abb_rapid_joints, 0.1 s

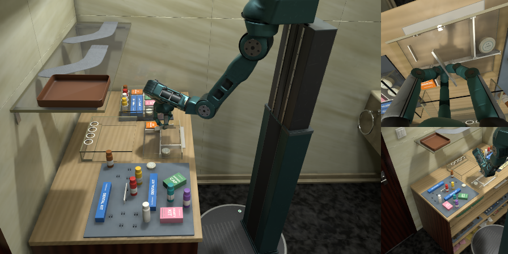R joints 36 22 80 -41 -111 -83, 365 -292 90, 0 0 -100, 82 58 0, 0, tips 0 -7 151, 10 6 152, -6 3 151. Torso joints 752. Base. Camera 592 1033 1014, -22 -79 -57, -97 24 4
MoveAbsJ [36.3,22.0,79.6,-40.5,-110.6,-83.0], vmax, fine, tool0;
g_MoveTo 0.4;
Set_thumb [0.0,-7.0,150.8];
Set_index [10.1,5.9,151.9];
Set_middle [-6.0,3.4,151.3];
Set_torso [751.7];
Set_base [0.0,0.0,0.0];

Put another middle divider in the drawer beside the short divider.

MoveAbsJ [42.9,24.0,74.4,-39.8,-111.1,-77.0], vmax, fine, tool0;
g_MoveTo 0.0;
Set_thumb [0.0,4.5,144.3];
Set_index [-7.9,-4.7,140.4];
Set_middle [10.5,-5.5,139.4];
